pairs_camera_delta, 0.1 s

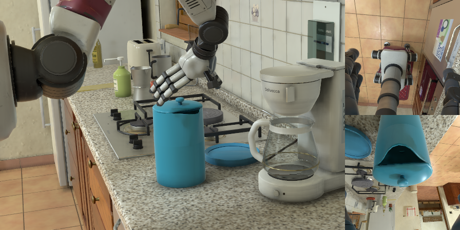R 39 -59 1527, -25 66 71, -87 17 -47, 126, tips 0 -94 132, 23 93 134, 0 93 134, -23 93 134. L -482 -40 1418, 5 97 25, 96 -11 24, 126, tips 0 76 145, 23 -74 147, 0 -74 147, -23 -74 147. Camera 587, -5 -97 -25

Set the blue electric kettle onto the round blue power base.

R: position x=-1 y=+4 z=+5 thumb thumb_x=+0 thumb_y=+0 thumb_z=+0 index index_x=+0 index_y=+1 index_z=+0 middle middle_x=+0 middle_y=+1 middle_z=+0 ring ring_x=+0 ring_y=+1 ring_z=+0 | L: position x=+0 y=+0 z=+0
